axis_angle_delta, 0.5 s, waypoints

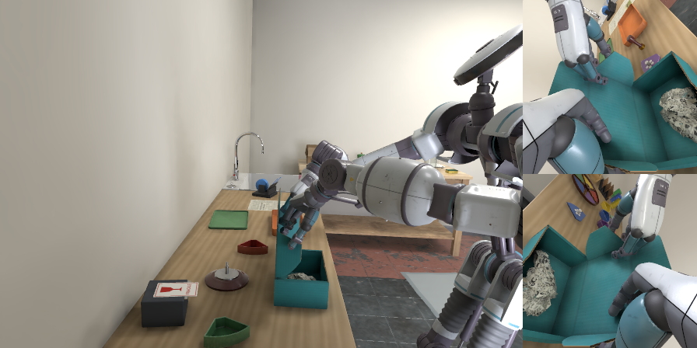R 677 -5 206, 41 -24 -88, 50 87 0, 28, tips 23 24 153, 22 91 154, 8 55 93. L 700 192 206, 45 13 -88, -28 96 0, 28, tips 23 -25 153, 22 -91 154, 9 -55 93. Base. Camera 829 1202 598, -5 -98 -20, -100 4 3

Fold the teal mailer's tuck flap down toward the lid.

right position: -0.6 -1.0 2.2; rotation: 0.02 0.02 1.00 16.1; gripper: 3.6; thumb: -0.1 -0.6 0.0; index: -0.1 0.6 0.0; middle: 0.0 -0.1 0.0
left position: -0.4 1.2 1.8; rotation: -0.02 0.01 -1.00 16.1; gripper: 3.6; thumb: -0.1 0.6 0.1; index: 0.0 -0.7 0.0; middle: 0.0 0.0 -0.1
base: 0.0 0.0 0.0
